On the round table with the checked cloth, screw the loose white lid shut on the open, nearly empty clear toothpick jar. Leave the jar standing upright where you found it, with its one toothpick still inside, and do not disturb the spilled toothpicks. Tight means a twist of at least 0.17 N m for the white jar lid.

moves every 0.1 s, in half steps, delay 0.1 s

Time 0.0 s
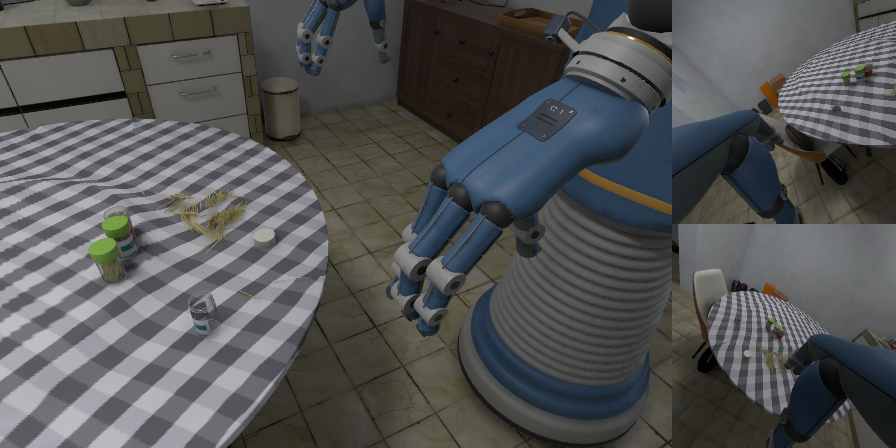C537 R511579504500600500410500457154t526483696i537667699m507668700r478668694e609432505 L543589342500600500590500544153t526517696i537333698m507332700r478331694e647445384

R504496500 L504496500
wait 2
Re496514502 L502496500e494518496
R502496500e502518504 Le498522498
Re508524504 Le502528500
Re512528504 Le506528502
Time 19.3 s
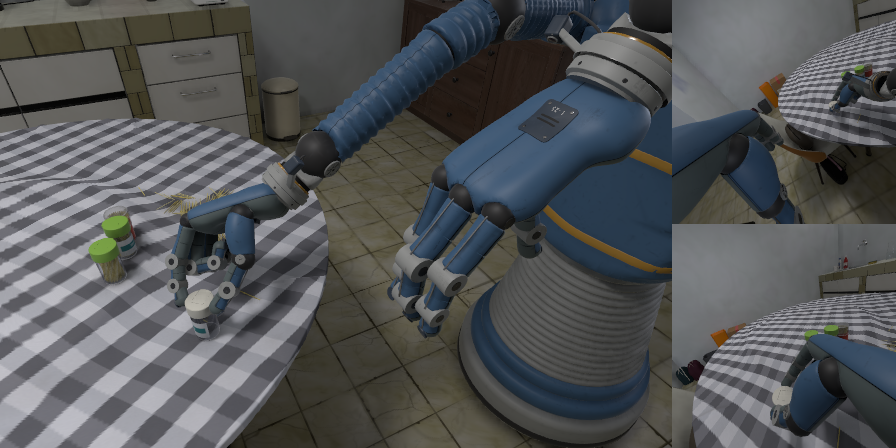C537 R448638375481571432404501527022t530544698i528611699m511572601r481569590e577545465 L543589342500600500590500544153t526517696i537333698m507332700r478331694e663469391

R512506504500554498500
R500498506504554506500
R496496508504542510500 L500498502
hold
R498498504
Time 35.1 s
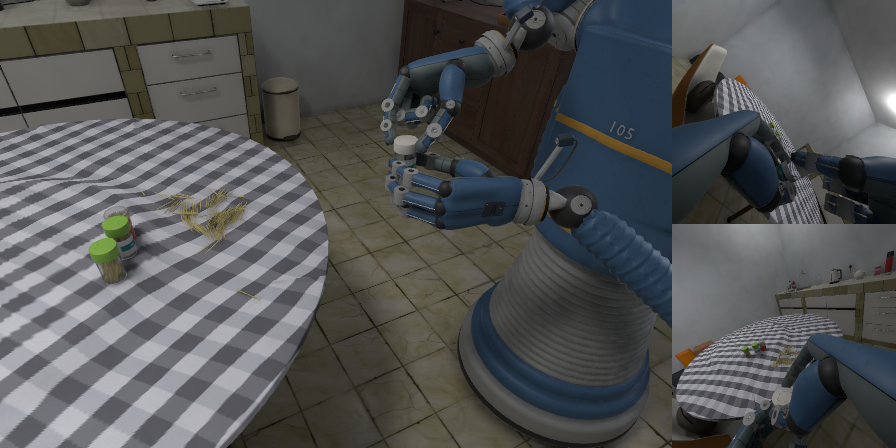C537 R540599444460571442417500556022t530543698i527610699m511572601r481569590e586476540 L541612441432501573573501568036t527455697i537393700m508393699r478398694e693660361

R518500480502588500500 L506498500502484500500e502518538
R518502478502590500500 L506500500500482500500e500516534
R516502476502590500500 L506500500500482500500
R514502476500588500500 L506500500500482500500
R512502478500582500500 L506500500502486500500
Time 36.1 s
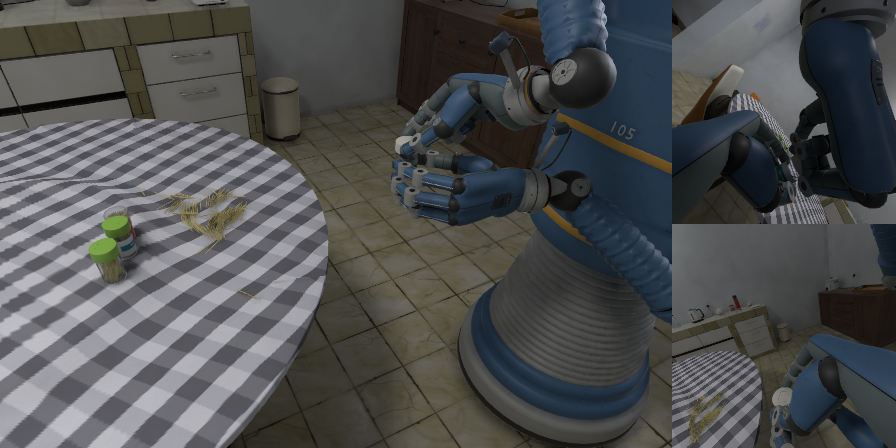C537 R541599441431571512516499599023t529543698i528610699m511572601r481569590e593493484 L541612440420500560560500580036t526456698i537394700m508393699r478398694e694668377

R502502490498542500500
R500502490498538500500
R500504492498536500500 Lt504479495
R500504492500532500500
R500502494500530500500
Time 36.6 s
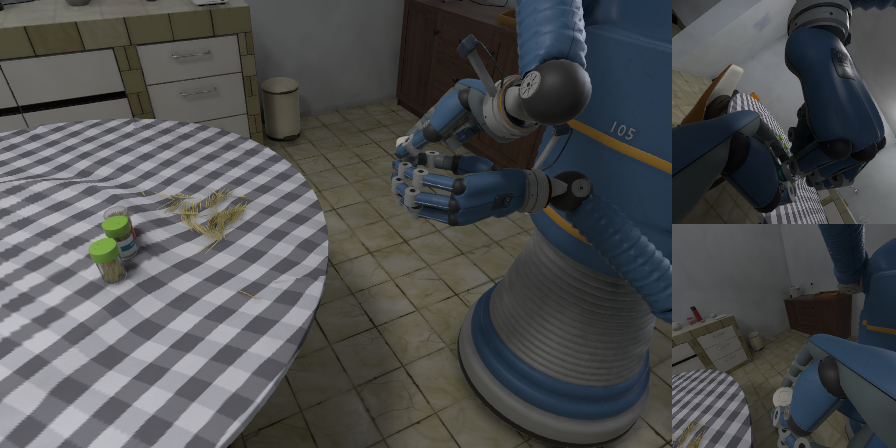C537 R540599441437571531543499590022t527543698i528610699m511572601r481569590e590502476 L542612440420500560560500580036t526456698i537394700m508393699r478398694e695668377

R502502494498526500500
R502502496498518500500t505523494i502479495
R502504498
hold
hold
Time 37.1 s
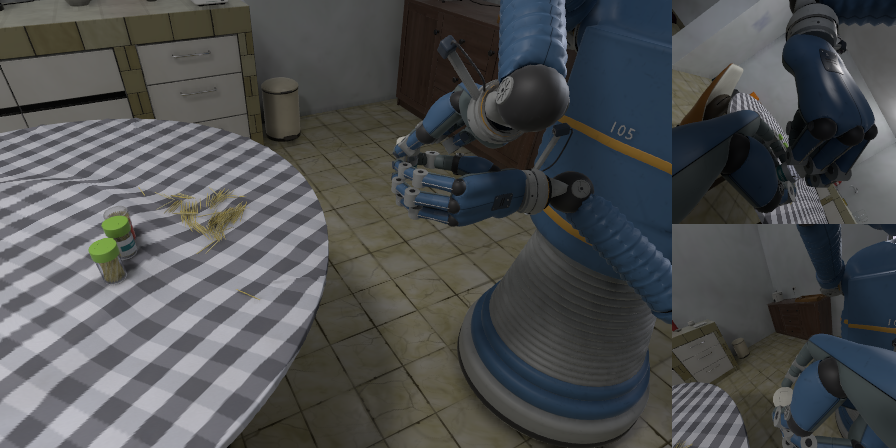C537 R540599440442571539555499584022t525544698i527611700m511572601r481569590e589508473 L542612440421500561561500579036t527456698i537394700m508393699r478398694e695668376

hold
Rt507522494 L500498502500500500500
hold
hold
hold
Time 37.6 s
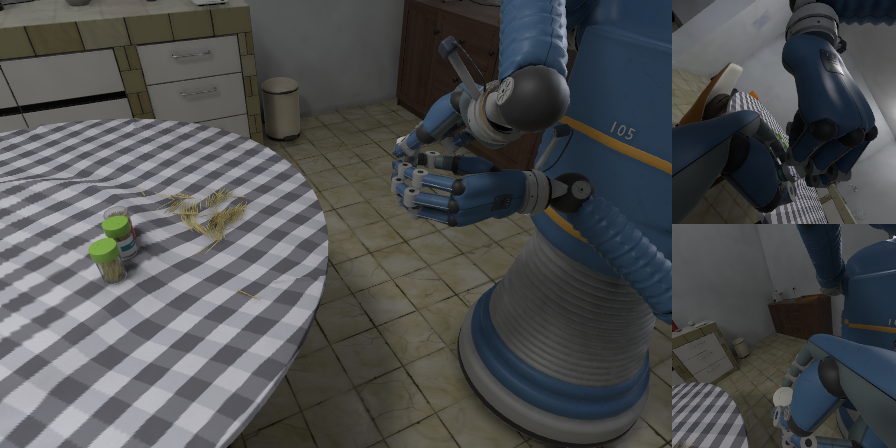C537 R540599440441571539554499584022t526544697i527611700m511572601r481569590e589508473 L542612440421500562562500579036t527456697i537394700m508393699r478398694e695667375

hold
hold
L502496502500500500500
hold
hold
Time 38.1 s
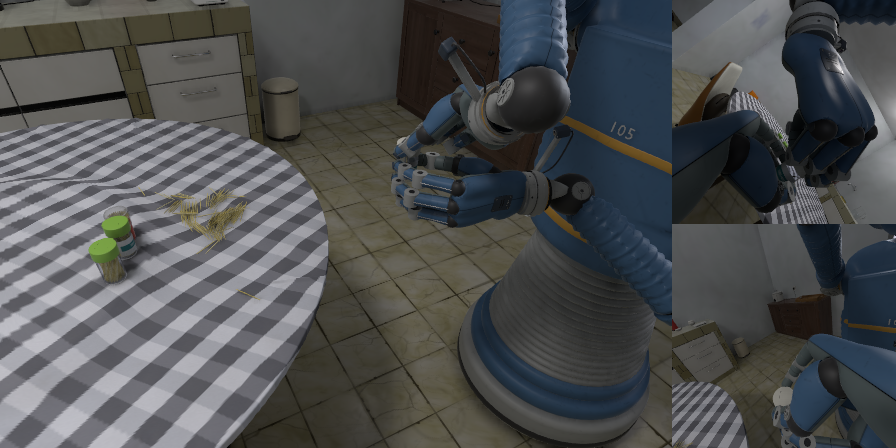C537 R541599440441571539554499584022t526544697i527611700m511572601r481569590e589508473 L542612440421500562562500579036t527456697i537394700m508393699r478398694e695667375

L500496504
Lt504483496i500512497m500507498
Rt507522494 Lt501493499i500505499m500503499
Lt500501500i500499500m500499500
Lt500502500i500498500m500498500r500498500
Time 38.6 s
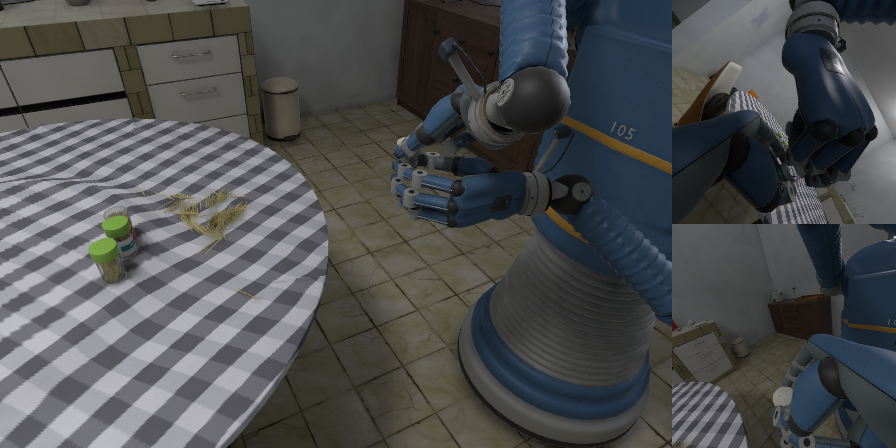C537 R541599440442571539554499584022t528544697i527611700m511572601r481569590e589508473 L542612440422500562562500578037t526456697i537393700m508392700r478398694e695667374

Lt500503500i500498500m500498500r500496500
Lt500504500i500497500m500497500r500495500
Lt500508500i500493499m500493499r500487500
Li500493499m500493499
Rt501522494 Li500496500
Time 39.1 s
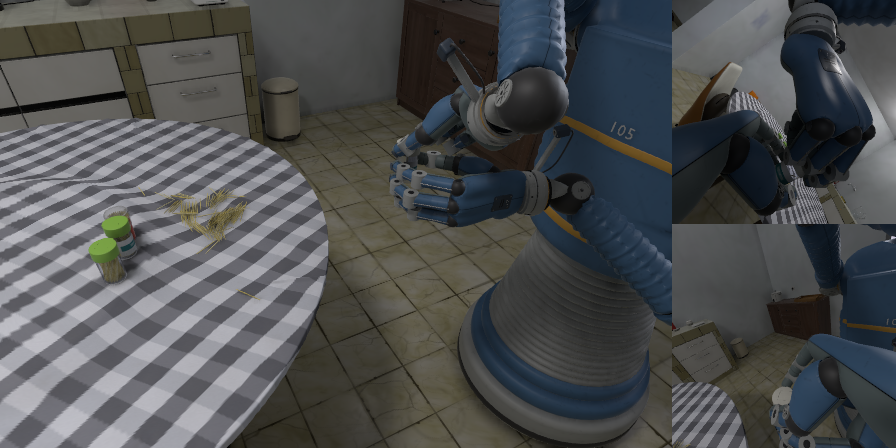C537 R541599440442572539555499583022t532544697i527611700m511572601r481569590e589509473 L542612440421500562562500579051t526463698i537386699m507385700r478388694e695667375

Lm499500500
L502498502t500504500i500498500m500499500r500496500
L514496492500496500500t500508500i500494500m500495500r500493500
L530496478500494500500e520496476
Rt499521494 L550496464r500496500e534482442
L564498454e546468410
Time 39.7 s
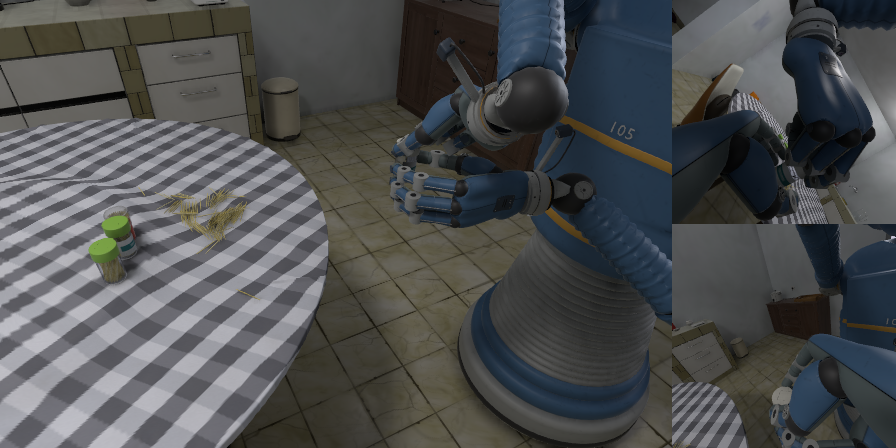C537 R541599440442572539555499583022t532544697i527611700m511572601r481569590e589509473 L543612439420500561561500580067t526472697i537379700m507378699r478378694e696667375

R488498494500494500500 L574498448e556456392
R472498484500484500500 L576498444
R452500472500472500500 L574498448e566452400
R436502462498460500500 L568498452e560446404
R418504452498450500500 L560496458
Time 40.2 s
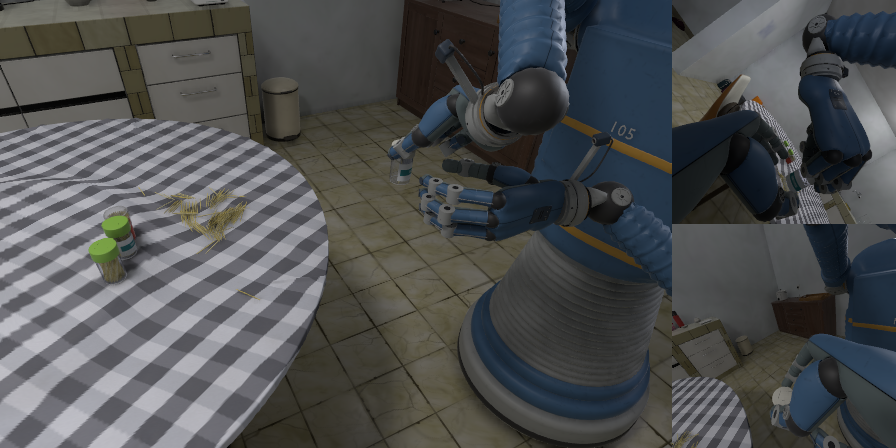C537 R538599438441572537551499586022t530544697i527611700m511572601r481569590e589509472 L555612429419500559559500581070t526473697i537378700m507377699r478376694e708661357

R402504442498440502500 L550496466e546450426
R392504434498434502500 L536496476e530460444
R384504430498430502500 Le514472464
R382506428498428502500
R378508428496428502500
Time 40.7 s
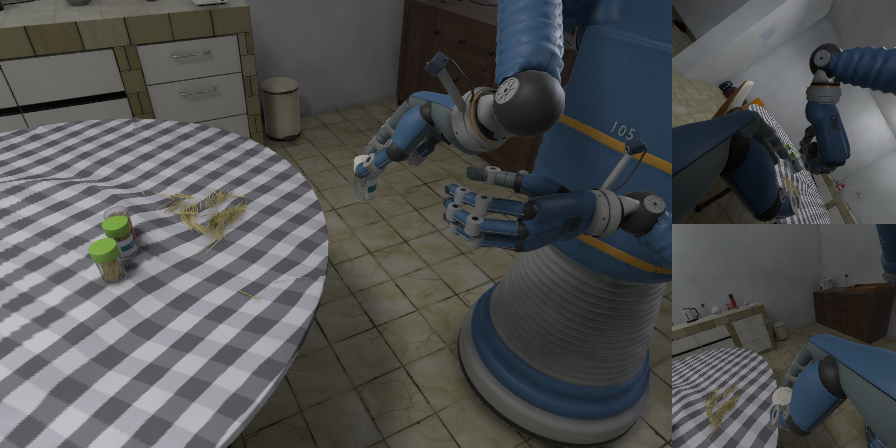C537 R517601424432572510514499599022t530544697i527611700m511572601r481569590e588509473 L566612421419500559559500581070t526473697i537378700m507377699r478376694e717653345

R378514428496428502500
R378518428496428502500
R378522428498430502500
R380526428498430502500t500521494i504477494
R378528428498432502500
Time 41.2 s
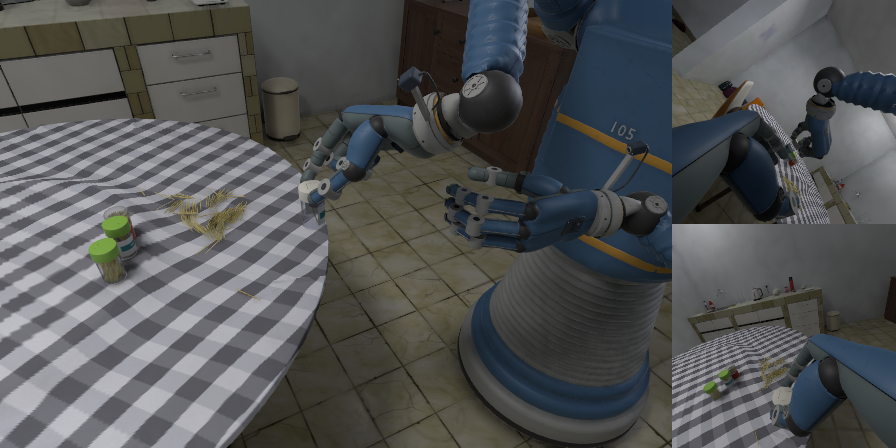C537 R493605407435573478468500595022t530544697i527611700m511572601r481569590e581510479 L566612421420500560560500580070t526473697i537378700m507377699r478376694e717652344

R378530430496434502500
R380538430496438502500
R382546432496444504500
R388558434496454504500
R396566436496462504500
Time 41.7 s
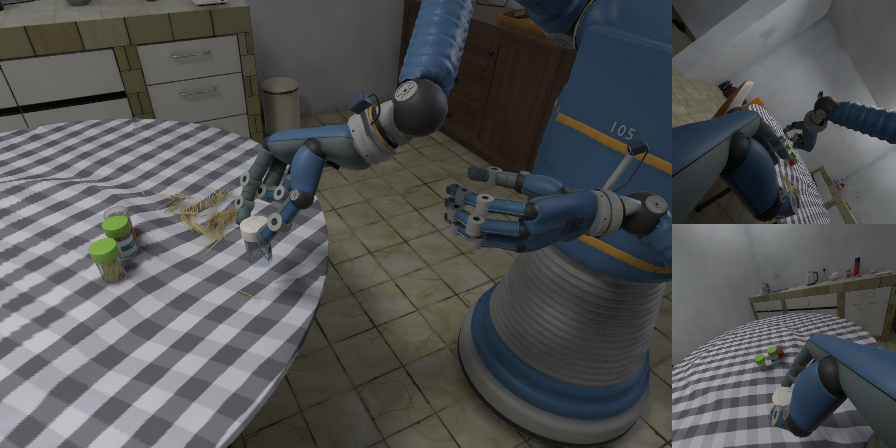C537 R469613391451573453432500573022t529544697i528610700m511572601r481569590e570519486 L566612421420500560560500580070t526473697i537378700m507377699r478376694e717652344

R408570444496470504500
R420572454496476504500
R438570466496484506500
R456568476494488506500
R474560486
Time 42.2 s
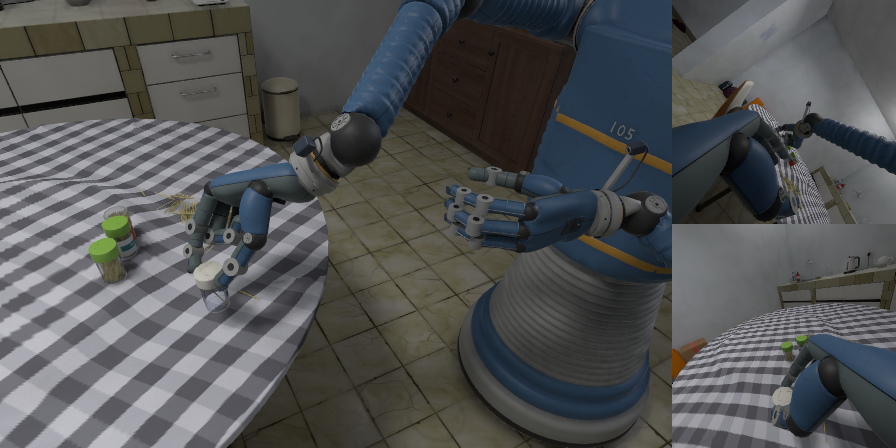C537 R453626379462574444418501558022t529544697i528610700m511572601r481569590e563541484 L566612421420500559559500580070t526473697i537378700m507377699r478376694e717652344

R488552494
R496534500
R502518502
hold
hold
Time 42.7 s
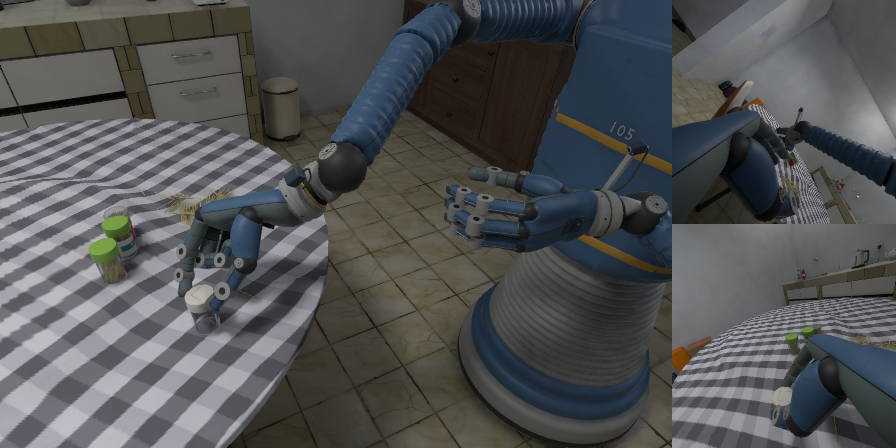C537 R448637376463572441416501554022t529544697i528610700m511572601r481569590e563551481 L566612421420500560560500580070t526473697i537378700m507377699r478376694e717652344

hold
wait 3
L500498504
R502494506 L500498506
hold
hold
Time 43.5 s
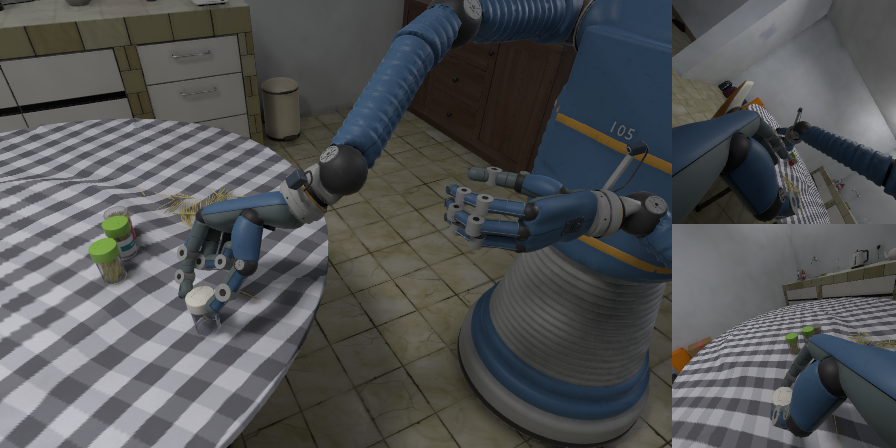C537 R448637376462572441416501555022t529544697i528610700m511572601r481569590e563551481 L566612421420500560560500580070t526473697i537378700m507377699r478376694e717652344

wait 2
R504498504
R506500502502498500500
R508504500
R508506500
R506508502
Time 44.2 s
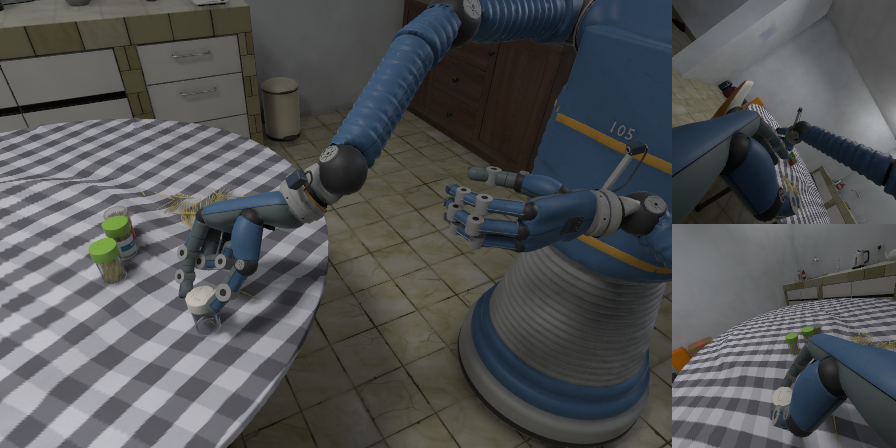C537 R448638376463572441416500554022t529544697i528610700m511572601r481569590e563551481 L566612422420500560560500580070t526473697i537378700m507377699r478376694e717652344

R504508504
R502508504
R504496504
hold
hold
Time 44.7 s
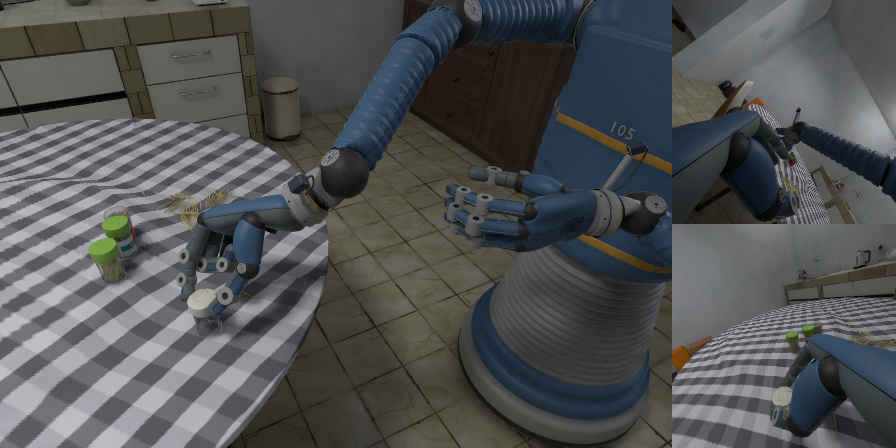C537 R448639376463572441416500554022t530543697i528610699m511572601r481569590e563552481 L566612422420500560560500580070t526473697i537378700m507377699r478376694e717652344

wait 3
R502496504t500512498i501488498
Rt500501500i500499500
Rt500499500i500501500
Rt500498500i500502500
Rt500497500i500503500
Rt499492500i499506500m500499504r500499503
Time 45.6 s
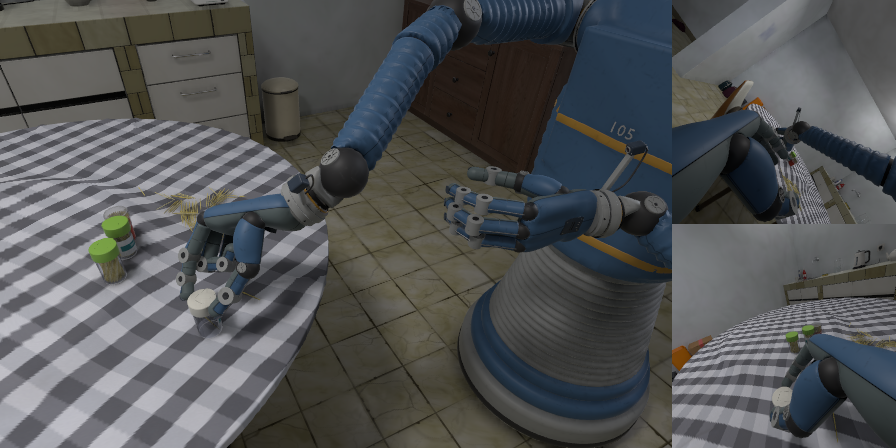C537 R448639376463572442416500554026t529541698i528612700m511572601r481569590e563552481 L566612422420500560560500580070t526473697i537378700m507377699r478376694e717652344

Rt498492500i499506500m500499509r500498508
Rt498494500i499502500m500500509r500498508
Rm500500510r500499509
Rt499499500i500499500m500499508r500499508
R504488504t499494500i500505500m500500503r500498507
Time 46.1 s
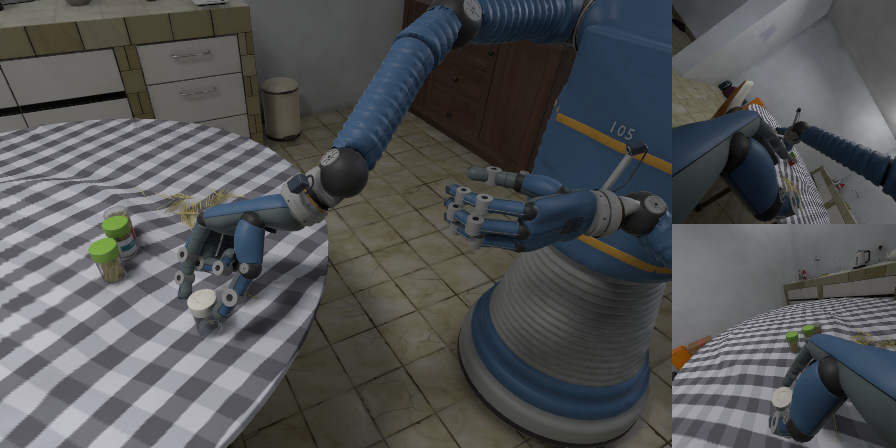C537 R448639376463572442416500554036t528533698i527617700m511571612r481566599e563552481 L566612422420500560560500580070t526473697i537378700m507377699r478376694e717652344

R504472504m500500503
R504452506m500500503r500499502
R508430510m500500503r500500501
R518422524m500500502
R536420546
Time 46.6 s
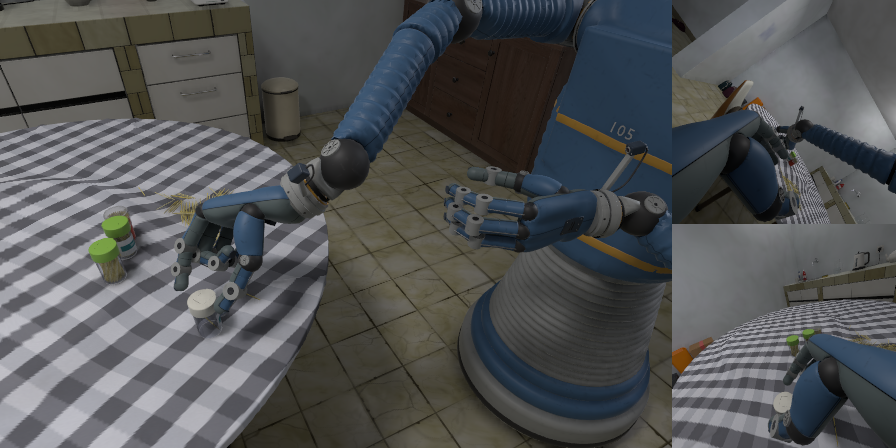C537 R449633376462572442416500554044t527527698i527622700m511570618r481564606e563548482 L566612422420500560560500580070t526473697i537378700m507377699r478376694e717652344

R552430570
R564438588
R568448594
R566454592
R562460584
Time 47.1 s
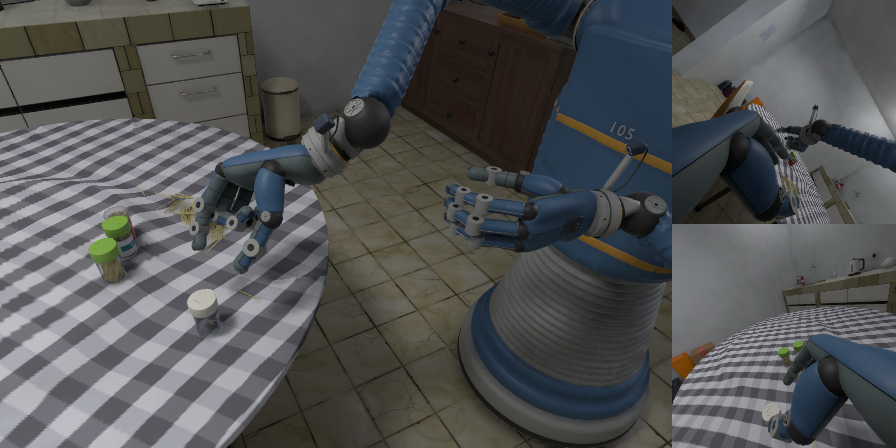C537 R457620388461571441416499554044t527527698i527623700m511570619r481565606e562524495 L566612422420500560560500580070t526473697i537378700m507377699r478376694e717652344

R554466574
R542474558
R528484538
hold
hold
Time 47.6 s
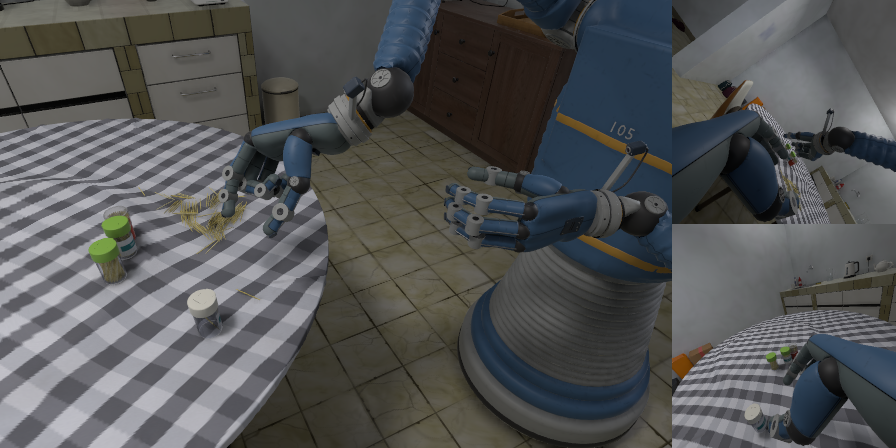C537 R467613401462571441416499554044t527527698i527623700m511570619r481565606e564510506 L566612422420500560560500580070t526473697i537378700m507377699r478376694e717652344

hold
hold
hold
hold
hold
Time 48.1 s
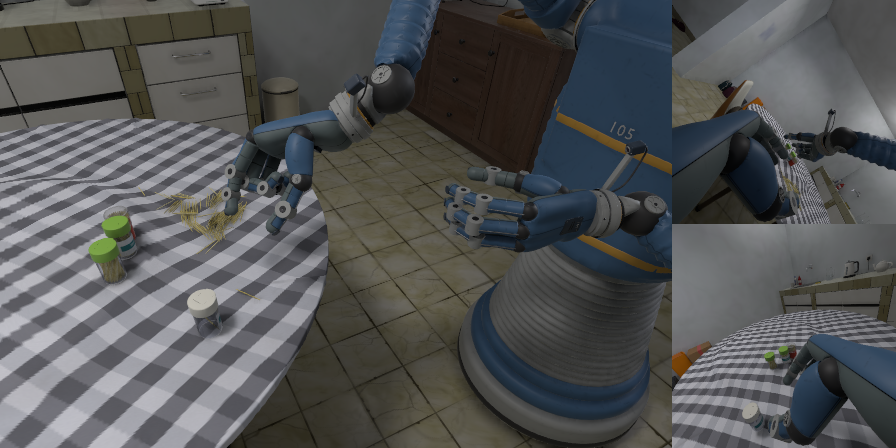C537 R468613402463572442416500554044t527527698i527623700m511570619r481565606e564510507 L566612422420500560560500580070t526473697i537378700m507377699r478376694e717652344

hold
hold
hold
hold
hold
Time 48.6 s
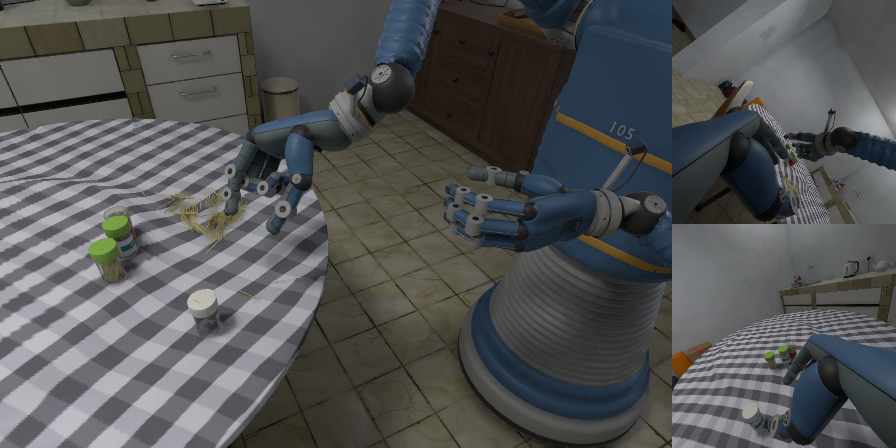C537 R468613402463572442416500554044t527527698i527623700m511570619r481565606e564510507 L566612422420500560560500580070t526473697i537378700m507377699r478376694e717652344

hold
hold
hold
hold
hold
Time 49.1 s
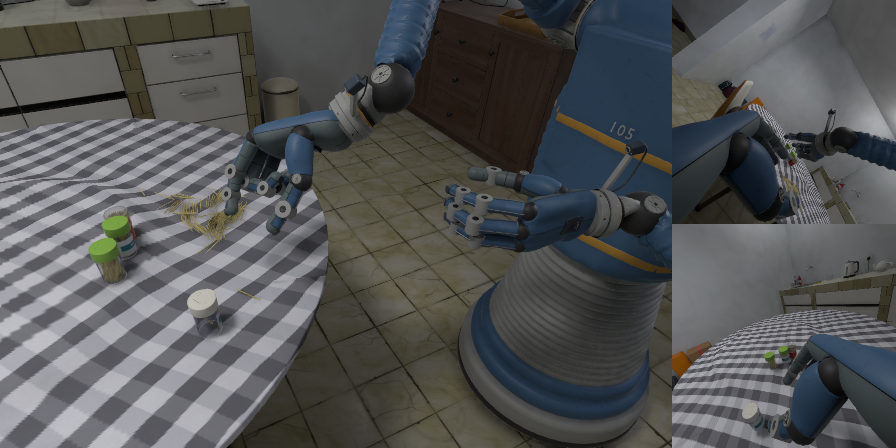C537 R468613402463572442416500554044t527527698i527623700m511570619r481565606e564510507 L566612422420500560560500580070t526473697i537378700m507377699r478376694e717652344

done
